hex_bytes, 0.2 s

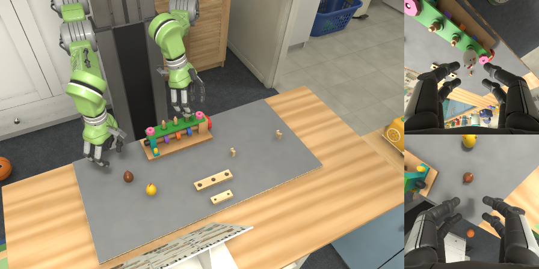R -264 741 575, -1 100 1, -45 0 -89, 41, tips 18 -28 147, 18 28 147, -18 29 147, -18 -28 147. L -18 694 738, 27 96 -12, 45 -2 89, 43, tips 18 29 147, 18 -30 147, -18 -29 147, -18 30 147. Base. Camera 869, 2 75 66, 100 -2 0

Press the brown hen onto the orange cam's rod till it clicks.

81C8378197F87D8552A9E8008008008008008008008008008008008006BF8E775981B88D80AA8F800800800800800800800800800800800800800800800
